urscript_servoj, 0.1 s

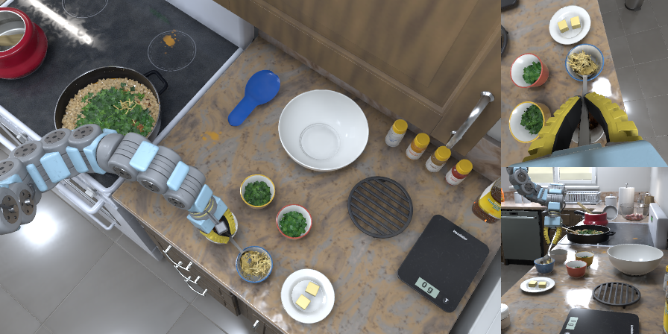R joints -38 3 -30 31 107 29 12, 509 270 110, 46 -3 -89, -10 -100 -1, 3. Torso joints 536. Base. Camera 737 8 1375, -20 33 -92, 87 48 -1
servoj([-0.6608, 0.0480, -0.5188, 0.5374, 1.8630, 0.5030, 0.2079])
rq_move(248)
set_torso([0.536])
set_base([0.000, 0.000, 0.0000])

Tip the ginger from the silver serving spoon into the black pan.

servoj([-0.7110, 0.0440, -0.5105, 0.5513, 1.8733, 0.5002, 0.2340])
rq_move(255)
set_torso([0.537])
set_base([0.000, 0.000, 0.0001])
